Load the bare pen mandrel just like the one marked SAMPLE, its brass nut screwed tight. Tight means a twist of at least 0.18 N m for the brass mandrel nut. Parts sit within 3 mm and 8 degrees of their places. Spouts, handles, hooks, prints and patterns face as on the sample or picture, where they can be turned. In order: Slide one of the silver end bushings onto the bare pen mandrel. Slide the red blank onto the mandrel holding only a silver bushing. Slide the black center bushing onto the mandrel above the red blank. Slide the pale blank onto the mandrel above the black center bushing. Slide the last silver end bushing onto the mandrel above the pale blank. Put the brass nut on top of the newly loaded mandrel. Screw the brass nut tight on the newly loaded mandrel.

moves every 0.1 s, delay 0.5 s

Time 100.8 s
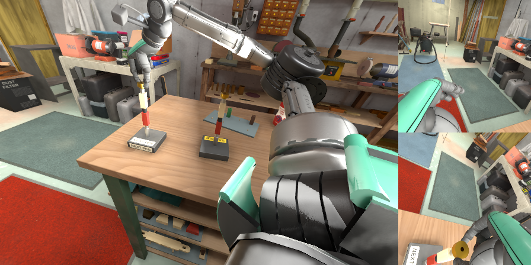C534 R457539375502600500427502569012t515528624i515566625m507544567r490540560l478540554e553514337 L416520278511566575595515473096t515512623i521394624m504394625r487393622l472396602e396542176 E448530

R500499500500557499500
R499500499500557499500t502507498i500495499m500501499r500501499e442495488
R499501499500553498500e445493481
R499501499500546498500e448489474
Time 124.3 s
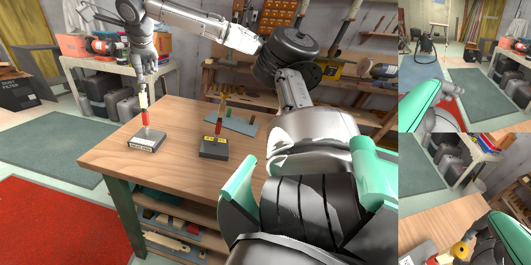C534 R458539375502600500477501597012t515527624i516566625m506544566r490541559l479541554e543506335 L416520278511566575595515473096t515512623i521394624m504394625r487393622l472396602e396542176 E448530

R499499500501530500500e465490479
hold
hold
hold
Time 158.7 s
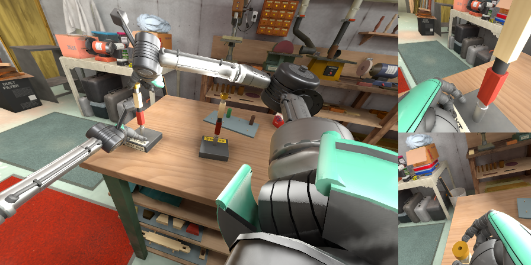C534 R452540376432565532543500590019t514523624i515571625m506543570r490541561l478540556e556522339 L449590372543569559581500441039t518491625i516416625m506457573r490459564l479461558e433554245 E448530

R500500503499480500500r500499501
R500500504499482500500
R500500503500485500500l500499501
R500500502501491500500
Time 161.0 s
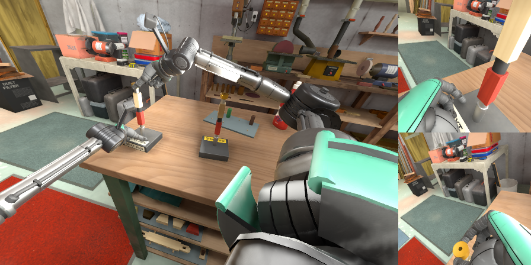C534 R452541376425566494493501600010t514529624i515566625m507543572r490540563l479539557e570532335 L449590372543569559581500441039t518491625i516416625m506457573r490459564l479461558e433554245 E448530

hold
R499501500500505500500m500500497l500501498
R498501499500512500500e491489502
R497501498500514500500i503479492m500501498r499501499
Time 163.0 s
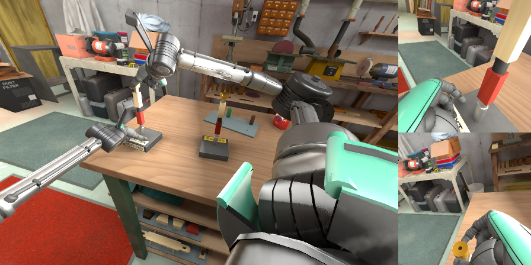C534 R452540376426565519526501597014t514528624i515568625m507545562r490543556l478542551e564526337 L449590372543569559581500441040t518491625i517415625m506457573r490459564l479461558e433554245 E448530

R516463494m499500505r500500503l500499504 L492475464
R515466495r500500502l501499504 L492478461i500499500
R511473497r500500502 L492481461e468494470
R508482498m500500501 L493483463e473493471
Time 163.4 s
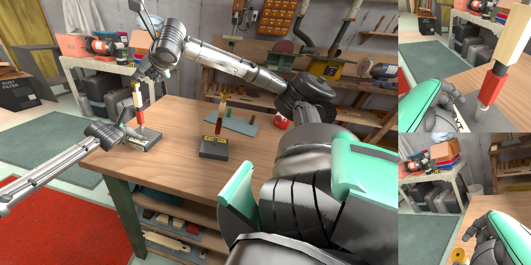C534 R456532375426565519526501597024t514520624i515575625m507544566r490541559l479540553e566526336 L449588370542569558581500441040t516491625i515415625m506457573r490459564l479461558e431553243 E448530

R504491499r500500502l500500501 L494487470e480495476
L496490479e487496483
L498495489
hold
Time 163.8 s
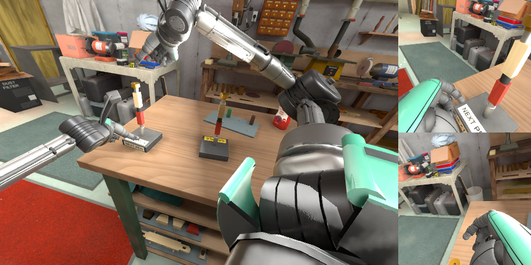C534 R462518373426565519526501597028t515517624i515577625m506543573r490541564l479539558e568525335 L446578357542569559581500441042t515492625i515414625m506457574r490459566l479461559e418551234 E448530

hold
hold
hold
hold
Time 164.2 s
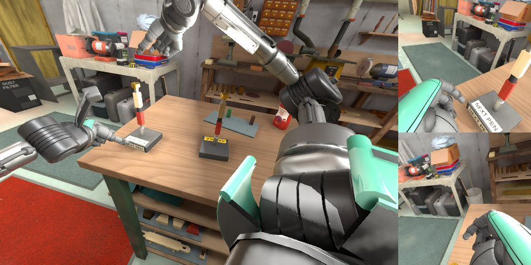C534 R464513373427565519526501597028t515516624i515577625m506543574r490541566l479539559e568524335 L444573345542569558581500441042t515492625i515414625m506457574r490459566l479461559e409549224 E448530

hold
R500500499
hold
R500499499
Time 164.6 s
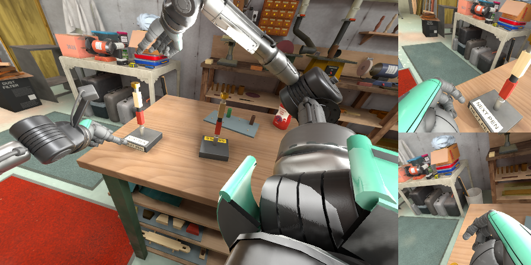C534 R464513373427565519526501597028t515516624i515577625m506543574r490541566l479539560e568524334 L443572344542569558581500441042t515492625i515414625m506457574r490459566l479461559e409548223 E448530

hold
hold
hold
hold
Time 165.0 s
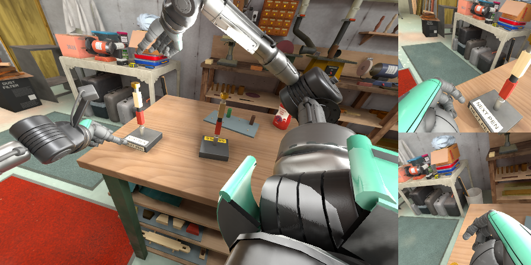C534 R464513373427565519526501597028t515516624i515577625m506543574r490541566l479539560e568524335 L443572344542569558581500441042t515492625i515414625m506457574r490459566l479461559e409548223 E448530

hold
hold
hold
hold
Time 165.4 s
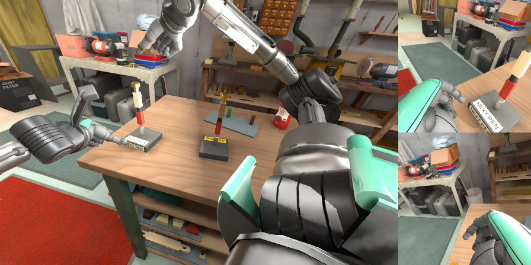C534 R464513372427565519526501597028t515516624i515577625m506543574r490541566l479539560e568524335 L443572344542569558581500441042t515492625i515414625m506457574r490459566l479461559e409548223 E448530

done
